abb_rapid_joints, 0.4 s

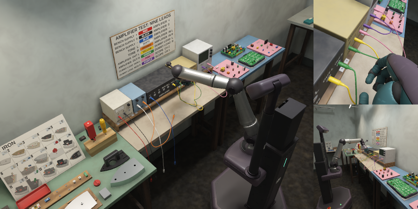R joints -15 27 5 62 -39 88 116, 625 66 947, 31 7 -95, 1 -100 -7, 8, tips 18 31 107, 18 63 108, 6 43 74, -10 41 66, -21 40 59. Torso joints 416. Base. Camera -491 1142 2113, 60 -46 -65, -65 -76 -6
MoveAbsJ [-15.5,27.3,5.2,61.8,-38.9,87.6,116.4], vmax, fine, tool0;
g_MoveTo 7.7;
Set_thumb [17.5,30.5,106.6];
Set_index [17.7,63.2,107.6];
Set_middle [6.4,43.3,74.0];
Set_ring [-9.8,40.7,65.9];
Set_little [-21.2,39.5,59.4];
Set_torso [415.6];
Set_base [0.0,0.0,0.0];

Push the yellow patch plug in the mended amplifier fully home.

MoveAbsJ [-11.7,25.2,4.0,64.7,-38.0,84.2,113.1], vmax, fine, tool0;
g_MoveTo 7.6;
Set_thumb [17.3,30.9,106.9];
Set_index [17.2,63.0,108.2];
Set_middle [6.3,43.3,74.2];
Set_ring [-9.9,40.7,65.2];
Set_little [-21.1,39.5,58.8];
Set_base [0.0,30.1,0.0];
